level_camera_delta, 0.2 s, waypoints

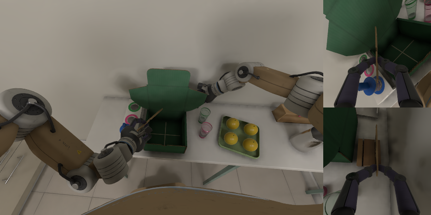R 151 585 458, -60 78 16, 10 -13 99, 0, tips 0 -7 145, 0 7 146. L -66 499 276, 25 56 79, 64 52 -57, 0, tips 0 7 146, 0 -7 146. Base. Head -8 54. Camera 1515, 0 81 58, 100 0 0

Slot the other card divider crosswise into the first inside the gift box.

R532469498500500500500t500512494i500482491 L500500500500500500500t500488494i500518490
